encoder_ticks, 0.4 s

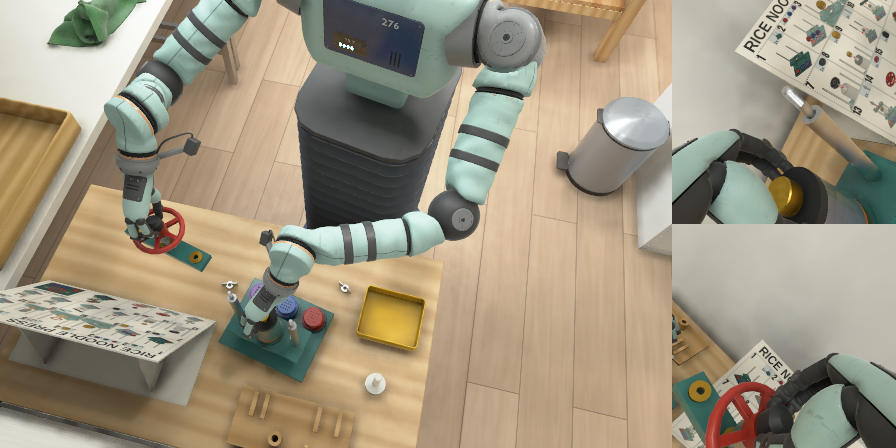R joints 45 35 -13 106 80 -123 68, 530 -211 375, 0 0 -100, 99 16 0, 20, tips 13 20 104, 20 52 106, 5 53 105. L joints 55 16 -54 73 47 -76 68, 555 -13 180, 0 0 -100, -96 27 0, 48, tips 13 -7 105, 20 -68 105, 5 -68 105. Torso joints 357. Base. Camera 768 227 1164, -42 -17 -89, -41 91 1
2560,2448,1898,3259,2955,652,2820,20,13,20,104,20,52,106,5,53,105,2670,2226,1433,2880,2583,1178,2820,48,13,-7,105,20,-68,105,5,-68,105,357,0,0,2048

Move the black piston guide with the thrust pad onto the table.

2564,2450,1898,3260,2961,647,2825,5,14,40,98,18,41,101,5,43,100,2670,2229,1436,2886,2587,1173,2821,33,14,-24,103,20,-59,104,5,-58,103,357,0,0,2048
